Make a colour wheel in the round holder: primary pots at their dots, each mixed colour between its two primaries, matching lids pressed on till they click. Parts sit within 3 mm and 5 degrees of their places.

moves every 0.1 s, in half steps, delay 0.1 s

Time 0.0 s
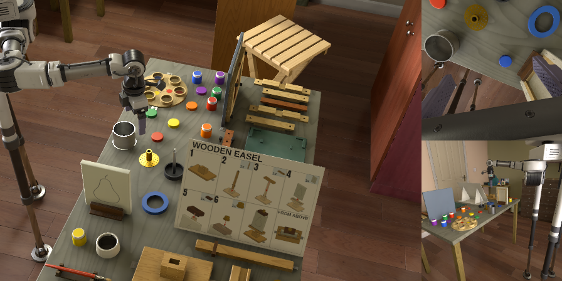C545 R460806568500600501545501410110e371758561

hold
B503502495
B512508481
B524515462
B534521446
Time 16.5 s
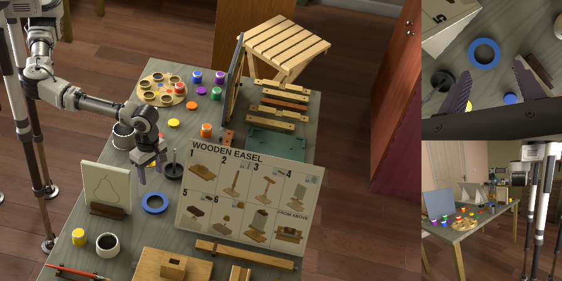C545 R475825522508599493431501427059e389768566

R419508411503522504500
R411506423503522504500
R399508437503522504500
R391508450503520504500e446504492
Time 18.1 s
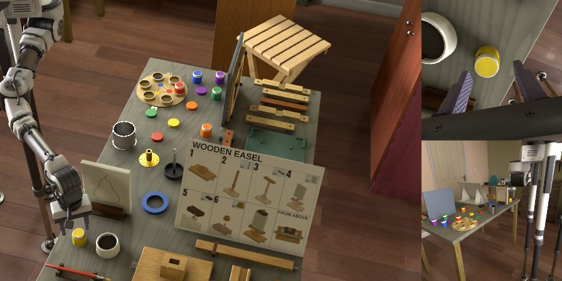C545 R421852492500600500407500464059e368782564

R506512501
R513526504
R513538504
R506540501
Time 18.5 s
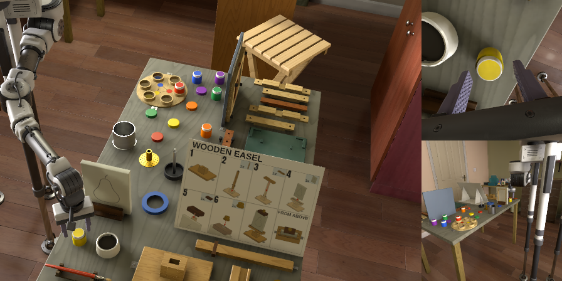C545 R423855492500600500407500464059e369783565

R502538500
R500530500500500500479
R500518500
hold
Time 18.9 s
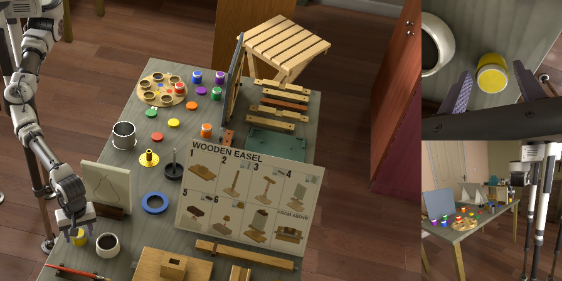C545 R423862492500600500407500464059e371787565

hold
hold
hold
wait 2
R500472500
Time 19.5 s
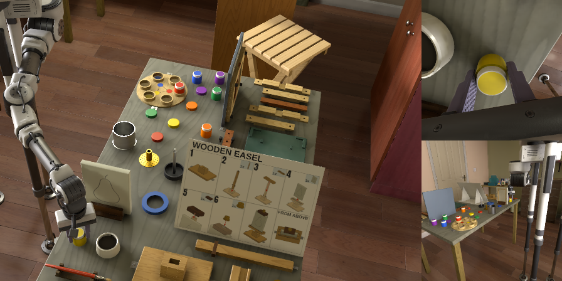C545 R423863492500600500407500464041e371788565

R500442500e493464495
R500408500
R501390504
R503380508
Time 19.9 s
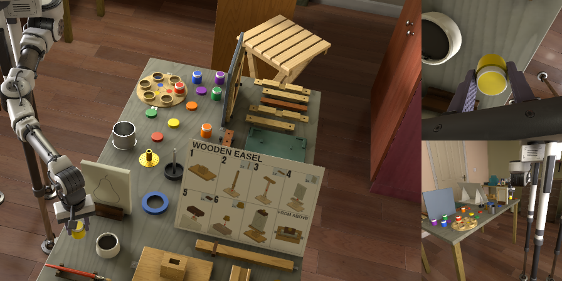C545 R423850492500600500407500464041e370782564

R508378513e492434501
R513380520e494436503
R519382529e495436505
R527390542e493442507
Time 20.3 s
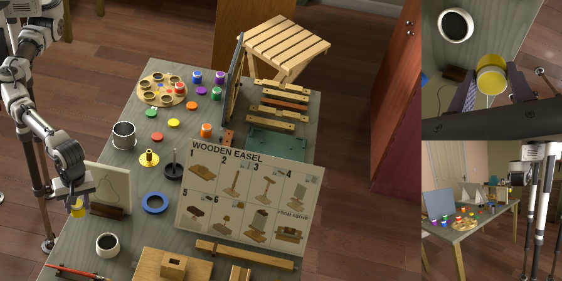C545 R425826495500600500407500464041e367770565

R535398553e493444509
R545412570e491452509
R553430581e493460509
R559452592e495468507
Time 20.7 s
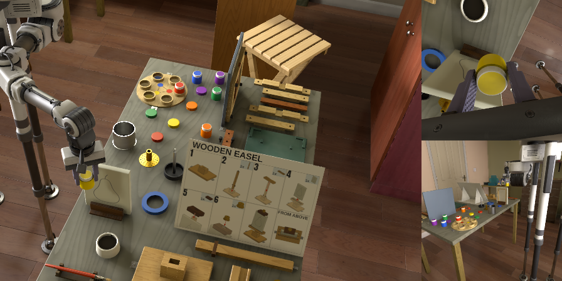C545 R433806507500600500407500464041e365759566

R562470598e497476507
R563484604e501484504
R559496606e506490501
R553506609e502492502
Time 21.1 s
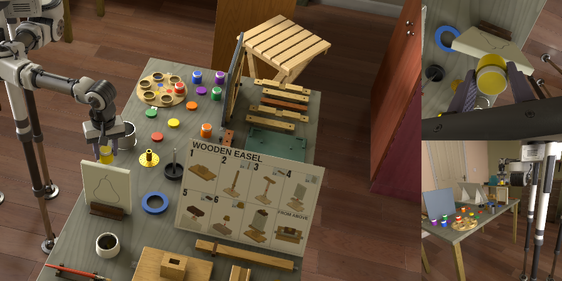C545 R445801526500600500407500464041e365754568

R546510612e502492502
R538518616e500494502
R530524617
R522532614
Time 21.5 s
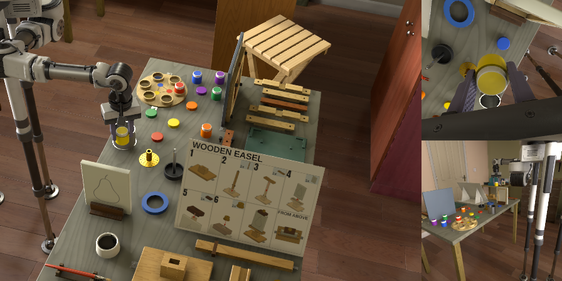C545 R453803549500600500407500464041e365752568

R514538613
R505544613e502506498
R501548613e502506498
R499552611e508508497
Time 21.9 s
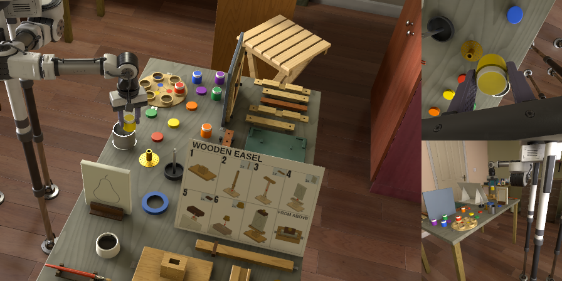C545 R455811572500600500407500464041e365753568

R497554610e518508497
R499552609
R501550609
R505550613
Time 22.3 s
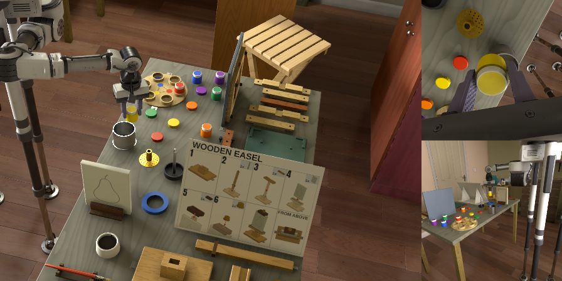C545 R455822594500600500407500464041e368754567

R507550610e564510498
R511548612e575506501
R515546611
R519546612
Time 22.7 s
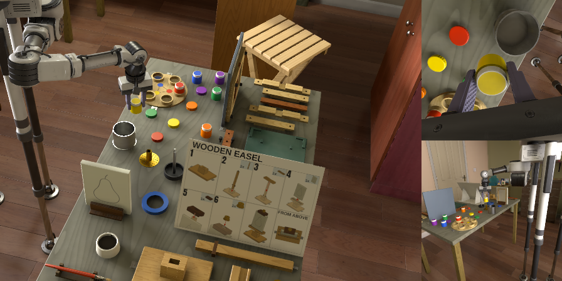C545 R456832616500600500407500464041e380757567

R521544612
R519542612e611522525
R517540613e612522533
R516538615e614524543
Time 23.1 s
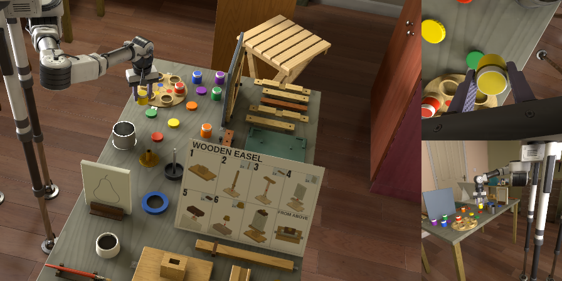C545 R460840639500600500407500464041e401761570

R514536613e611526552
R512534603e599526553
R510532588e583528552
R505530560e556526538
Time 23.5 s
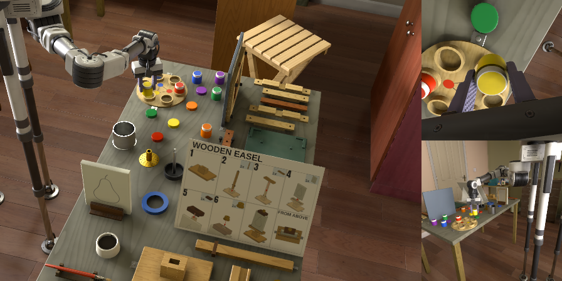C545 R463848661500600500407499464041e423766579

R504524536e534520525
R502514516
hold
hold
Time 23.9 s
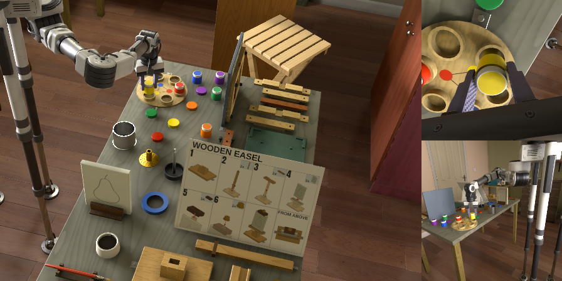C545 R463852667500600500407500464041e432770585

hold
R500504498
R499510496
R501514496
R501512496
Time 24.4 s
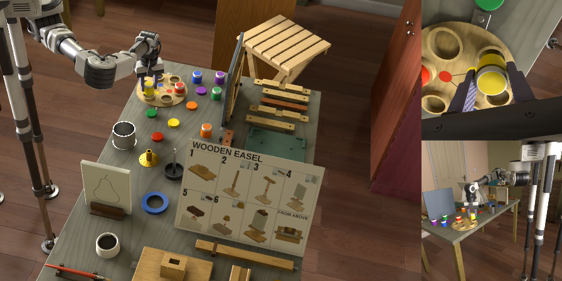C545 R463854667500600500407500464041e432771585

R502512498
R500514498
R500518500
R500520500
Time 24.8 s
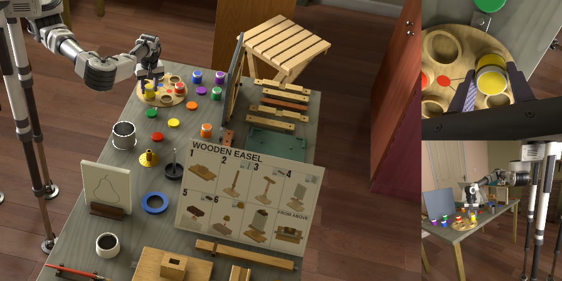C545 R463857666500600500407500464041e432773585

R500518500
R500514500
hold
R500502500
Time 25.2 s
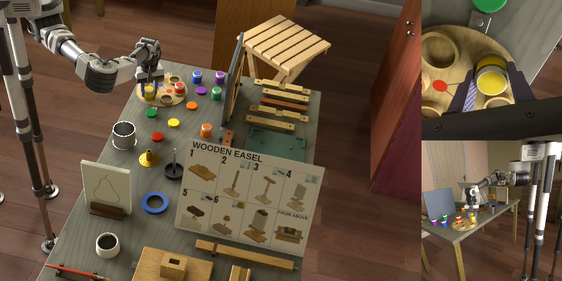C545 R463860667500600500407500464041e432775585

hold
hold
R500500500
hold
hold
hold
R500500500500500500515
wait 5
R500492500
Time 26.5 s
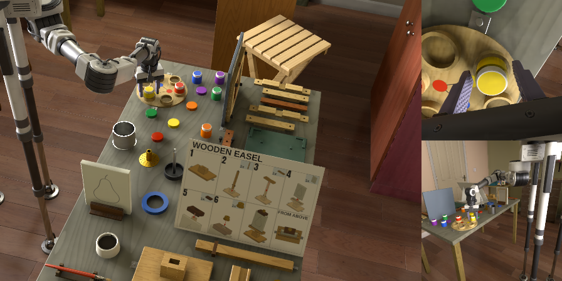C545 R463860667500600500407500464056e432775585

R500472500
R505450503
R518438513500498500500
R537446529500496500500e526472524
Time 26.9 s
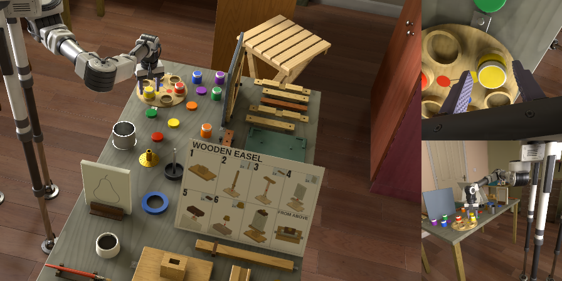C545 R464855667500600500407500464056e432773585

R564468547500492500500e550484547
R584488560500488500500e565502565
R595498564500484500500e565512569
R595502564500482500500e562516573
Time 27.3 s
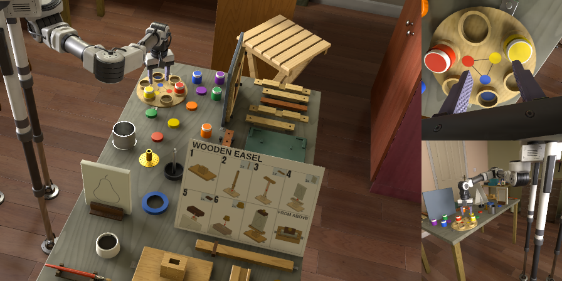C545 R475847675500600500409500459056e440770593

R595502566502482500500e559512580
R593502566502484498500
R595502566500484498500
R588502561500486498500
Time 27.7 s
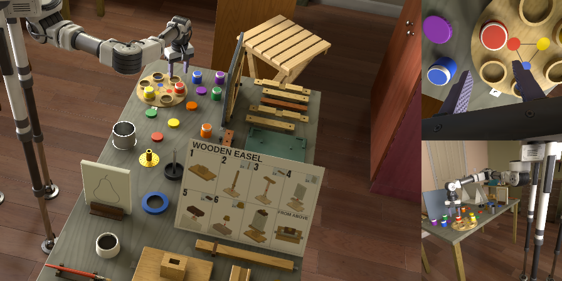C545 R494848688499600500414499448056e452772609

R579508554500488500500e534512578
R561514541502492498500
R540520526
R520522511500498498500
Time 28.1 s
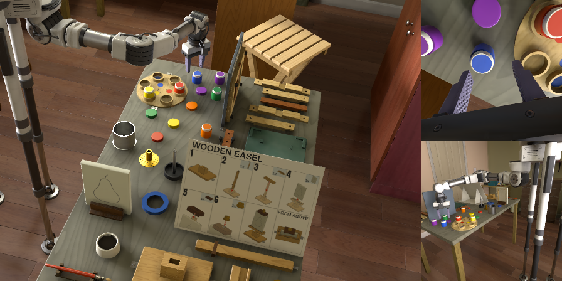C545 R509849699499600500419499442056e460775625

R507514503
hold
hold
hold
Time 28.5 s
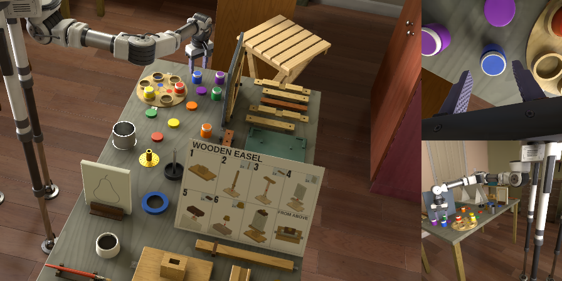C545 R512852701500600500419500441056e461777627

R501512496
R501524494
R499538494
R499540496
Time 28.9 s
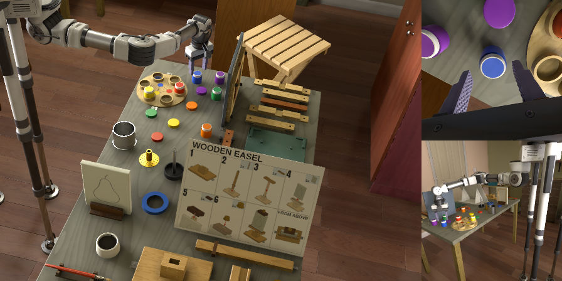C545 R512854700500600500419500441056e460779627

R500538498
R500528500500500500481
R500518500
hold
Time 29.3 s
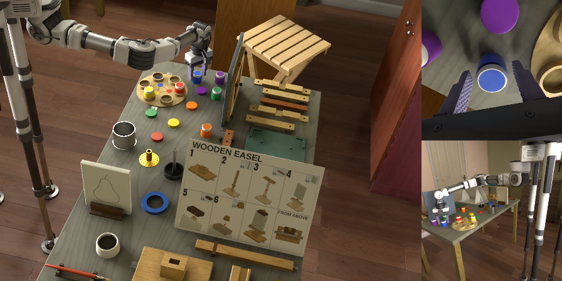C545 R512861699500600500419500441056e460783627

R500502500
hold
hold
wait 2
R498476500e499480496
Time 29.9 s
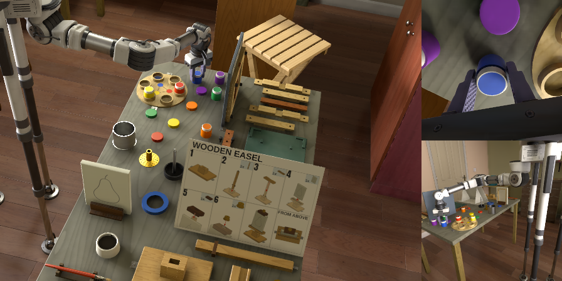C545 R512862699500600500419500441041e460784627

R494450501e499464492
R473434498
R443442499
R412460495
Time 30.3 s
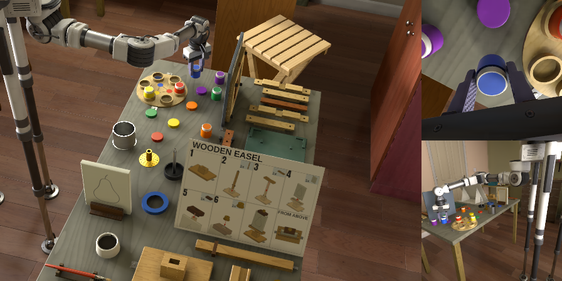C545 R508853699500600500419500441041e460778625

R392478496e478476449
R380490496e479482453
R380494496e479482459
R391498499e483486466
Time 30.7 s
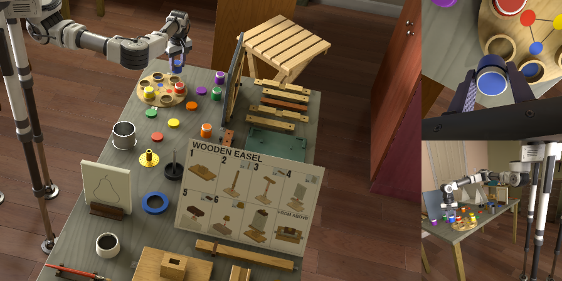C545 R487849699501600500419501441041e456774616

R408508496
R441516499
R469522499
R488520500
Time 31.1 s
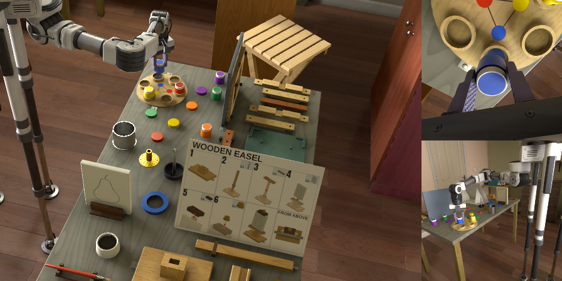C545 R471850698500600500419500441041e453772611

hold
hold
hold
R502510498
R501520496
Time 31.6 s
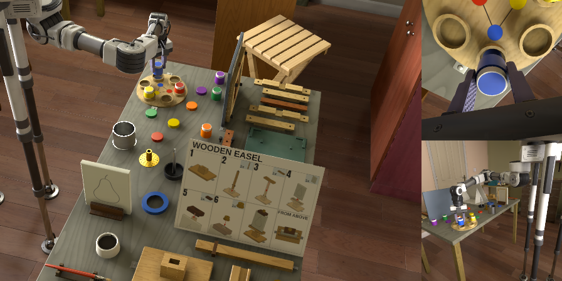C545 R470852698500600500419500441041e453774611

R500522498
R500518500
R500518500
R500520500
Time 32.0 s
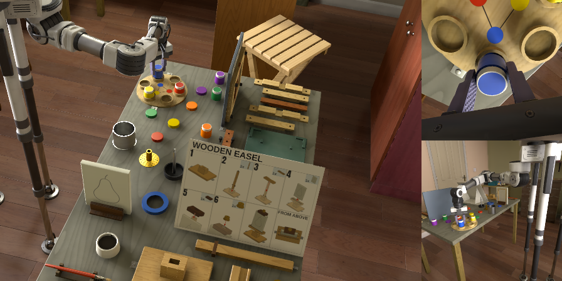C545 R470856698500600500419500441041e453776611

R500518500
R500514500
hold
R500502500
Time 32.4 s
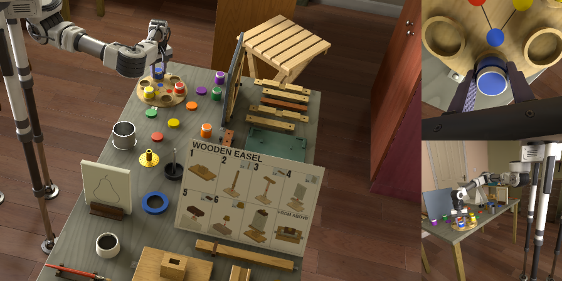C545 R470860698500600500419500441041e453779611

hold
hold
R500502500500500500515
hold
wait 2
